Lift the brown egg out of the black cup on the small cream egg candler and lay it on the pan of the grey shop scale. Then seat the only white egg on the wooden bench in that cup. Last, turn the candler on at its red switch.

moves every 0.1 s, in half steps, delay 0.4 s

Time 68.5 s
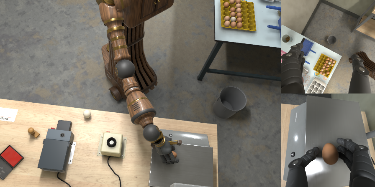C565 R551825323554581478491479403050t500466645i523532647m500534647r477533647e487777416 L710732554520590461405508469126t500576645i523426647m500426647r477426647e632718615

R502500500
hold
hold
hold
L500500498
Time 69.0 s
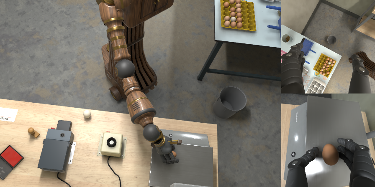C565 R551825324554581478491479403052t500465645i523533647m500534647r477534647e488777416 L710732555520590461405508469126t500576645i523426647m500426647r477426647e632719615

hold
hold
R498496500t500499501i500501500r500501500
R494484504t500491501i500508500m500507500r500507500
R488470508t500492500
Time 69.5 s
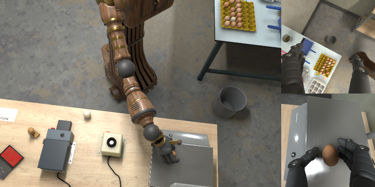C565 R551825324554581478491479403052t500465645i523533647m500534647r477534647e488777416 L710732555520590461405508469126t500576645i523426647m500426647r477426647e632719615

R472452520498498506500t500494500i500506500
R454440530496496512500
R434452540496496516500
R420476548496494520500
R412494552494494524500
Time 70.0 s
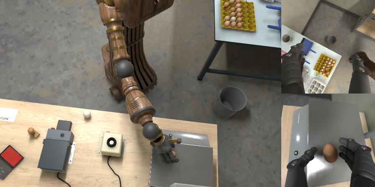C565 R549821325553582478491479403063t500459645i523540647m500539647r477539647e486779417 L710732555520590461405508469126t500576645i523426647m500426647r477426647e632719615

R410504552494494526500
R410510552494494528500
R410514550492494530500
R412516550492494532500
R414518552492494534500
